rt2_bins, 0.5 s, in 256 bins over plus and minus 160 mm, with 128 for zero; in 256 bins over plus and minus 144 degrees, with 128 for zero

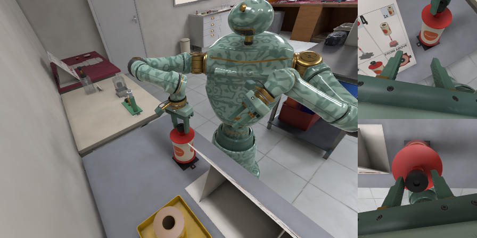R 449 -222 980, 0 0 -100, -35 -94 0, 52. L 422 -12 1032, 31 -64 -70, -94 -32 -12, 56. Base. Camera 938 -3 1457, -71 -32 -63, -34 94 -10

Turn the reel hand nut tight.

0 128 128 128 128 128 185 135 128 128 128 128 128 128 125 128 128 128
